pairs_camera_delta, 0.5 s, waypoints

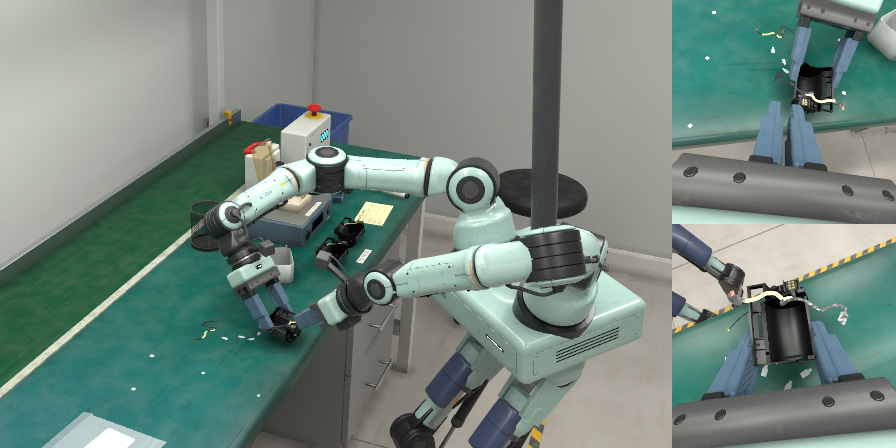R -120 189 1809, 47 88 -2, -57 29 -77, 55. L -58 178 1693, -66 35 67, 58 -34 74, 10. Camera 1774, 4 -90 -44

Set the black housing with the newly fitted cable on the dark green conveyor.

R: position x=-13 y=-52 z=-9 rotation rx=-0.2 ry=+23.1 rz=+9.9 grip=-6 | L: position x=+16 y=-10 z=-78 rotation rx=-3.1 ry=+1.6 rz=-4.7 grip=+20
